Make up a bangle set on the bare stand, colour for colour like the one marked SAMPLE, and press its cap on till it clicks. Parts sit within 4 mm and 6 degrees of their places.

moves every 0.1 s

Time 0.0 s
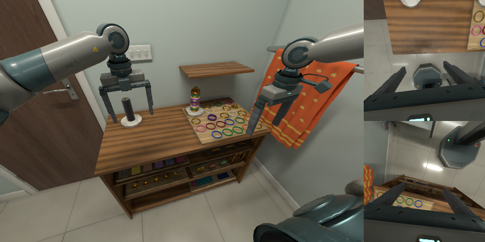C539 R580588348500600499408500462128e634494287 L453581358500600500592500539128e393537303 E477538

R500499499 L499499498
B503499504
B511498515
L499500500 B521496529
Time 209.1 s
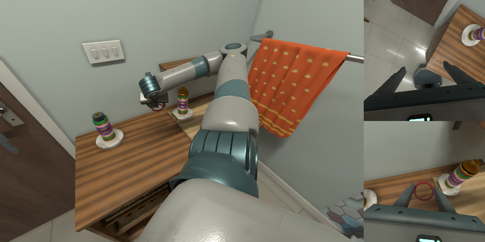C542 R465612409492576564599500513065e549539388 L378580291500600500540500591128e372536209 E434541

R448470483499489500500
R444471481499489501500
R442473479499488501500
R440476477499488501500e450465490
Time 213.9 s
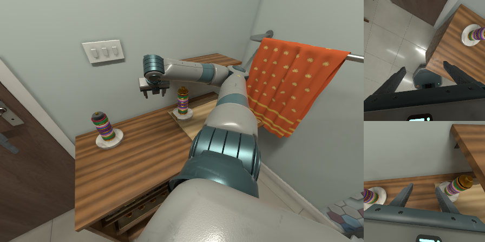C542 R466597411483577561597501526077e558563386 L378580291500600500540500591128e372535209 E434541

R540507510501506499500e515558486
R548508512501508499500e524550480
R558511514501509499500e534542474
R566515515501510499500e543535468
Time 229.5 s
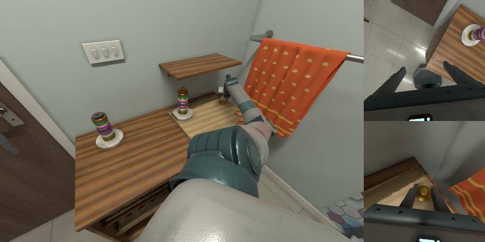C542 R585645480512577563598500481046e588606354 L377580291500600500540500591128e372536209 E434541

R500510498
R501506498
hold
hold
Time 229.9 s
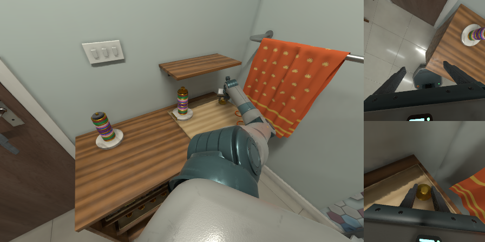C542 R585647480512577563598500481046e588607353 L377580291500600500540500591128e372536209 E434541

R500498499500500500460
R500498499500500500460
R500498499500500500460
R500498499500500500490
R500496498500500500490
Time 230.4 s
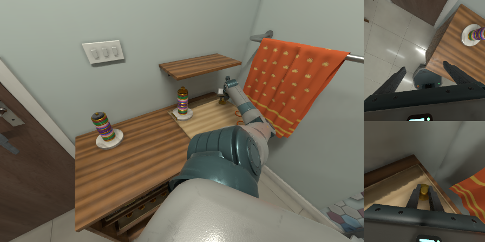C542 R585647480512577563598500481026e588607353 L377580291500600500540500591128e372536209 E434541

R498487492500498500490
R494478483500496500500
R486478467500492501500
R479485451500488501500e520516464
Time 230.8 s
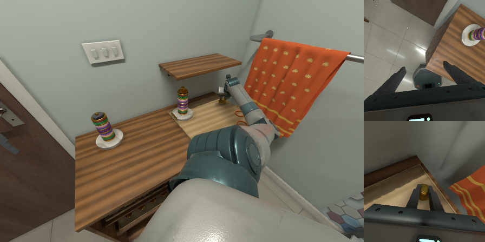C542 R583642475509577564599500486026e591607349 L377580291500600500540500591128e372536209 E434541

R475492440500486500500
R472494437500485500500
R470494437500484500500
R469494437499484501500e518511457
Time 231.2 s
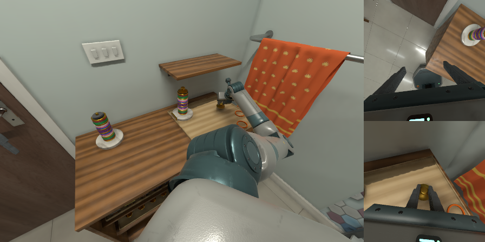C542 R573639454499576565600499503026e599613333 L377580291500600500540500591128e372536209 E434541

R466492439499484501500e514509461
R462491442499484501500e512507466
R457490445500484500500e510503472
R453489449500484500500e508501479
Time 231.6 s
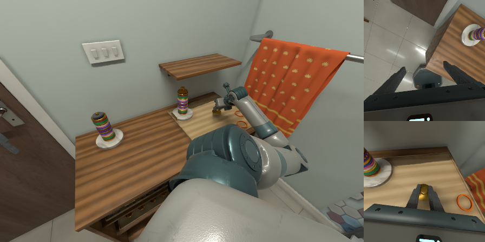C542 R560637433486576563598499522026e604616320 L377580291500600500540500591128e372536210 E434541

R448486455499484501500e504499490
R444485460499484501500e501498501
R439483467499485501500e498496513
R436482474500486501500e493494525
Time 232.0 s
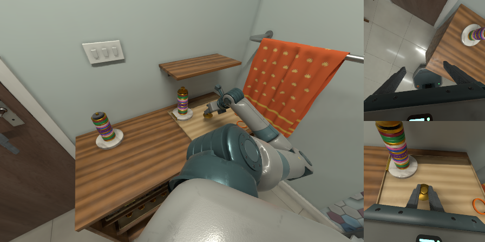C542 R541632419475577559592500539026e605615318 L377580291500600500540500591128e372536210 E434541

R435481482500487501500e488492536
R434481488500488500500e484491544
R434480492500489500500e480488551
R434479495500490500500e476485555
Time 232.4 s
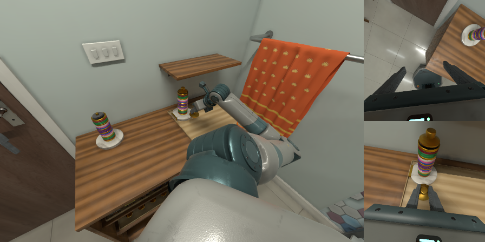C542 R517626414467577555585499552026e600612332 L377580291500600500540500591128e372536210 E434541

R434479495500491501500
R435478493500492501500
R436479490500493501500
R436479487500493501500
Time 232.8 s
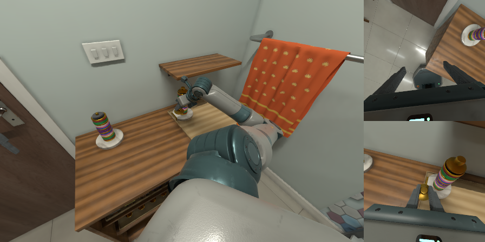C542 R494619413461577551580500560026e591605351 L378580291500600500540500591128e372536209 E434541

R436479485500493500500
R437479483500494500500
R438479481500494500500
R438480479500495501500
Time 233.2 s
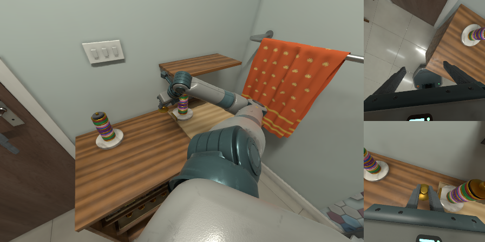C542 R471612407458577548575499566026e578591370 L378580291500600500540500591128e372536209 E434541

R439480476500495501500
R440480474500495501500
R441481472499495501500
R441481471499496501500
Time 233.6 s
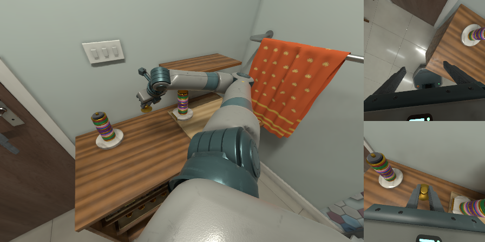C542 R449606399455577546571499570026e562565385 L378580291500600500540500591128e372536209 E434541

R441481470500497501500
R442481469500497500500e429413508
R442482467499497500500
R441482466499497501500
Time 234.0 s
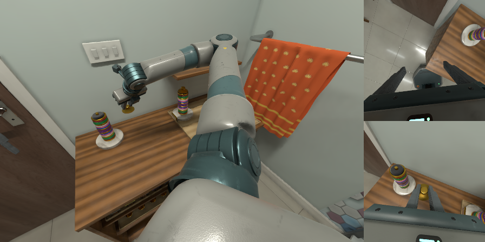C542 R428599390454577545569499572026e537532389 L378580291500600500540500591128e373536209 E434541

R441482466499497501500
R443483467500496501500e432460487
R452491471e442475488
R464499477
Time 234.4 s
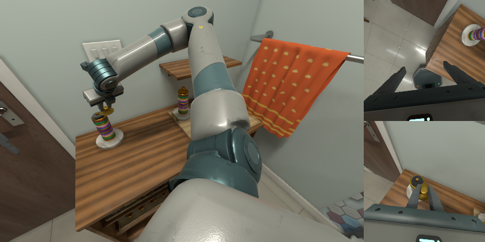C542 R408594379453577543567500574026e513516385 L378580291500600500540500591128e373536209 E434541

R479502486
hold
hold
hold
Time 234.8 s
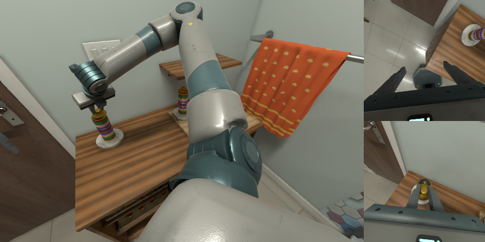C542 R403595376452577543566500575026e507514383 L378580291500600500540500591128e373535209 E434541

R500498499500499500500
hold
R500499499
R500499500
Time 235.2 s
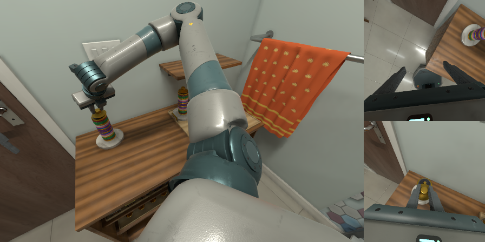C542 R403595376451577542566500575026e507515383 L378580291500600500540500591128e373535209 E434541

R495499505
R488499511
R482499515
R480500516
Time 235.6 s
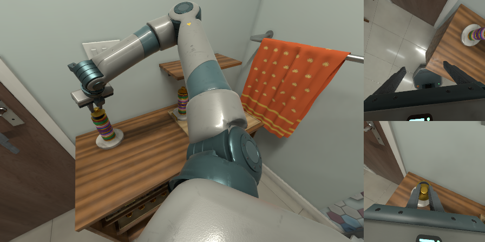C542 R399595379452577542566500575026e505514383 L378580291500600500540500591128e373535209 E434541

R484503512
R490506508
R496508503e492509502
R499509500
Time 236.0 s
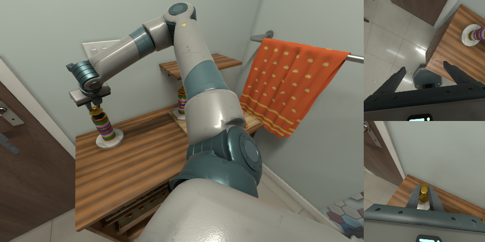C542 R395598383452577542566500575026e502515383 L378580291500600500540500591128e373535209 E434541

R500509499
R501509499
R501510498
R501509498
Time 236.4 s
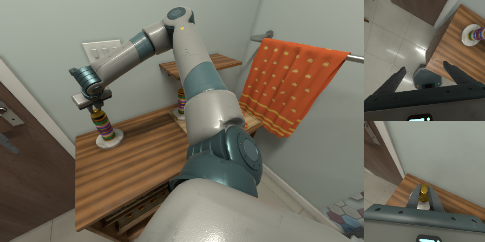C542 R394601383451576542566500575026e501518384 L378580291500600500540500591128e373535209 E434541

R501511498
R501514499
R501514499
hold
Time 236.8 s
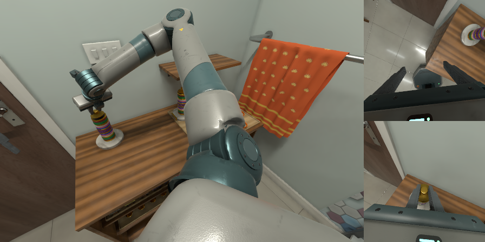C542 R394602384450575544566500575027e499518385 L378580291500600500540500591128e372536210 E434541

hold
hold
hold
R501506499
R501501499
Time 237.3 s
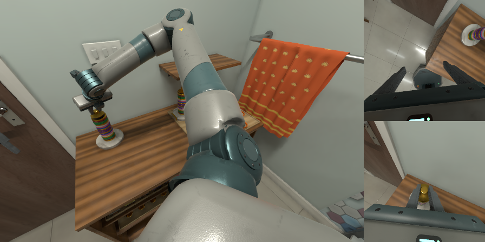C542 R394602384450575543566500575026e500518384 L378580291500600500540500591128e372536210 E434541

R501500499
R500500499499500499534
hold
hold
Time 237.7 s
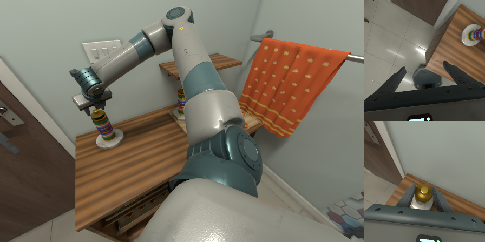C542 R394602383452577542566500575060e500517383 L378580291500600500540500591128e373535209 E434541

R501498498
R502495498
R502485498e503497500
R503474496e506492498
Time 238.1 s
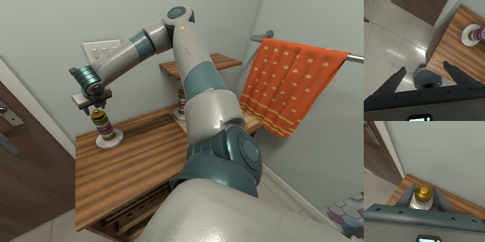C542 R395600383451577542566500575060e501517383 L378580291500600500540500591128e373535209 E434541

R509462491e512486496
R517454484e518481495
R523451479e522479494
R525452478e522480494
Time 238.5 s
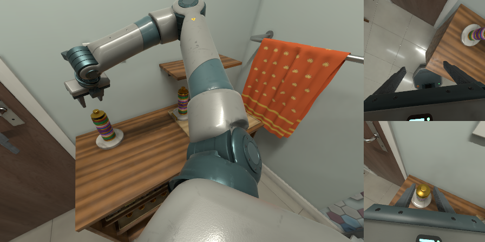C542 R400584378451576542566501575060e508511382 L378580291500600500540500591128e373535209 E434541

R522461480e517484494
R517471485
R510484491
hold
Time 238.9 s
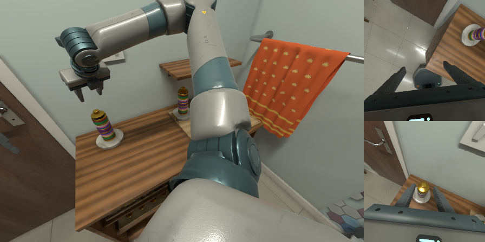C542 R405575374451576542566500575060e514507380 L378580291500600500540500591128e373536209 E434541

hold
hold
hold
hold
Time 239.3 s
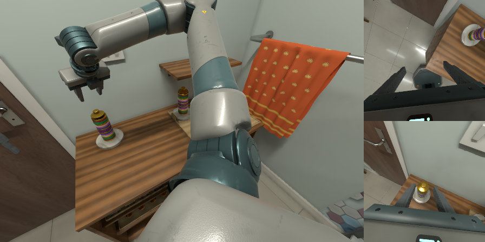C542 R406575373451577542566500575060e514506380 L378580291500600500540500591128e373536209 E434541

hold
hold
hold
hold
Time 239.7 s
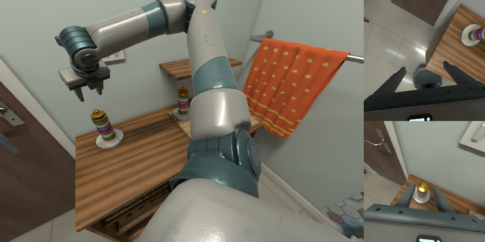C542 R406575373451577542566500575060e514506380 L378580291500600500540500591128e373536209 E434541

done
